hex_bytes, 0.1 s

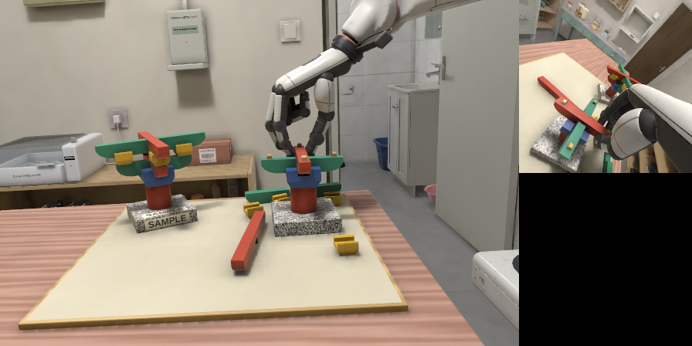R 67 178 859, -10 100 0, -100 -10 0, 15, tips 21 48 177, 34 84 178, 9 84 178, -14 60 79, -31 59 72. Base. Camera 324, -2 25 97, 100 6 0

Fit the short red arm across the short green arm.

800800800800800800E187FF7EC8038028178027FE817802800800800800800800800800800
